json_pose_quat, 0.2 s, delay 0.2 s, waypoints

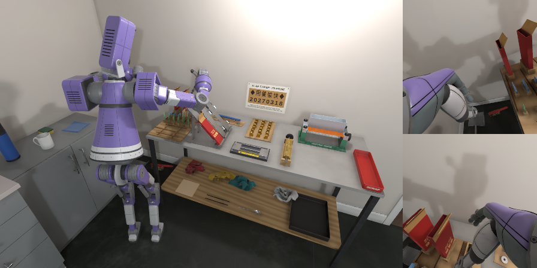R 573 -401 249, 8 49 -87, 92 -37 -12, 88, tips 15 -5 124, 23 98 125, 6 98 125, -10 40 66. L 483 -44 260, 0 0 -100, -100 0 0, 5, tips 15 -32 124, 16 -61 125, 6 -44 74, -10 -40 66. Base. Camera -1059 -520 881, 84 4 -54, 4 -100 -1
{"right": {"position": [0.573, -0.401, 0.249], "rotation": [0.190, -0.808, -0.529, -0.175], "gripper": 0.088, "thumb": [0.015, -0.005, 0.124], "index": [0.023, 0.098, 0.125], "middle": [0.006, 0.098, 0.125], "ring": [-0.010, 0.040, 0.066]}, "left": {"position": [0.483, -0.044, 0.260], "rotation": [0.000, 0.707, -0.707, 0.000], "gripper": 0.005, "thumb": [0.015, -0.032, 0.124], "index": [0.016, -0.061, 0.125], "middle": [0.006, -0.044, 0.074], "ring": [-0.010, -0.040, 0.066]}, "base": [0.000, 0.000, 0.000]}

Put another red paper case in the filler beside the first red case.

{"right": {"position": [0.610, -0.363, 0.223], "rotation": [0.243, -0.789, -0.512, -0.238], "gripper": 0.087, "thumb": [0.015, -0.004, 0.124], "ring": [-0.010, 0.040, 0.065]}, "left": {"gripper": 0.006, "index": [0.015, -0.061, 0.126]}}
